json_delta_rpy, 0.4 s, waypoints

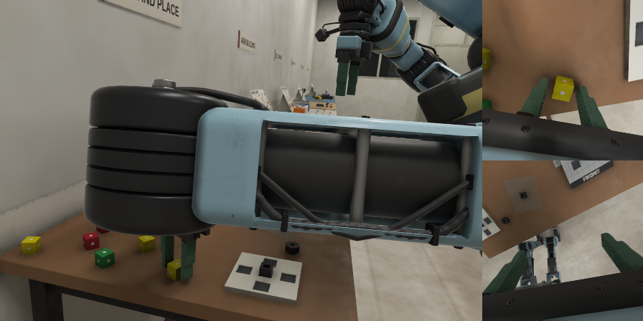R 393 -286 331, 0 0 -100, 0 -100 0, 110. L 554 161 22, 1 1 -100, -98 22 -1, 43. Base. Camera 210 588 352, 46 -86 -24, -88 -48 5

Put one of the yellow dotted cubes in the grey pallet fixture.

{"right": {"position": {"x": 0.5, "y": 0.1, "z": -0.4}, "rotation": {"roll": -0.2, "pitch": 0.0, "yaw": 0.0}}, "left": {"position": {"x": -0.7, "y": -0.7, "z": 0.8}, "rotation": {"roll": -0.1, "pitch": -0.3, "yaw": -0.8}, "grip": 0.00}}
